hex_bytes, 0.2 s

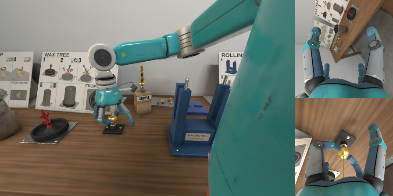R -125 237 307, 0 100 -1, -30 -1 -95, 27, tips 0 -20 111, 76 0 122, 0 20 111, -76 0 121. L -393 -36 -95, -16 57 80, 92 38 -8, 126, tips 0 73 123, 73 0 123, 0 -73 123, -73 0 123. Base. Head -53 26. Camera 287, 0 44 90, 100 0 0

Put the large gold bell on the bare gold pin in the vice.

800800800800800800E798007CC81080080080080086983D800800800800800800800800800000800800800800800800800800800800800800800800800800800
